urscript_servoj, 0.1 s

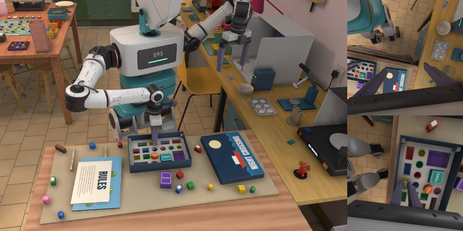R joints 89 38 -99 124 -96 82 17, 347 -121 49, 0 0 -100, 93 -35 0, 17. L joints -12 129 41 112 135 -95 42, 337 284 336, 0 0 -100, 0 100 0, 128. Torso joints 351. Base. Camera 1193 -567 931, -67 43 -61, 51 86 5
servoj([1.5577, 0.6634, -1.7274, 2.1575, -1.6721, 1.4398, 0.2937]) # right
rq_move(221) # right
servoj([-0.2067, 2.2523, 0.7125, 1.9491, 2.3491, -1.6603, 0.7375]) # left
rq_move(0) # left
set_torso([0.351])
set_base([0.000, 0.000, 0.0000])

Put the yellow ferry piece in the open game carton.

servoj([1.5460, 0.6615, -1.7361, 2.1542, -1.6888, 1.4319, 0.2947]) # right
rq_move(231) # right
set_base([0.000, 0.000, -0.0005])
